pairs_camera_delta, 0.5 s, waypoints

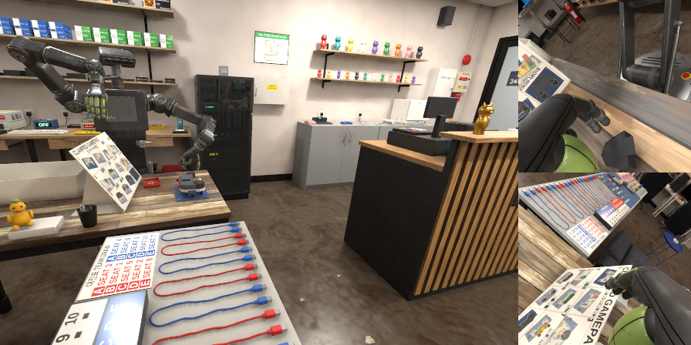R -712 -264 1108, -4 95 32, 42 31 -85, 96, tips 15 -12 123, 21 106 124, 4 106 125, -13 107 122, -28 104 102. L -395 -26 1408, -4 94 33, 99 7 -9, 61, tips 15 -9 125, 23 -87 126, 6 -85 125, -10 -40 66, -21 -39 59. Base. Camera 1244, 4 -95 -32

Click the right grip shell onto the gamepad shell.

R: position x=+0 y=-1 z=+1 | L: position x=-2 y=+10 z=+1 grip=-19 thumb thumb_x=+1 thumb_y=-8 thumb_z=-1 index index_x=+0 index_y=+5 index_z=+0 middle middle_x=+0 middle_y=+4 middle_z=-1 ring ring_x=+0 ring_y=-1 ring_z=-1 little little_x=+0 little_y=+0 little_z=+0 | base forward=-1 left=+0 turn_left=+0.0
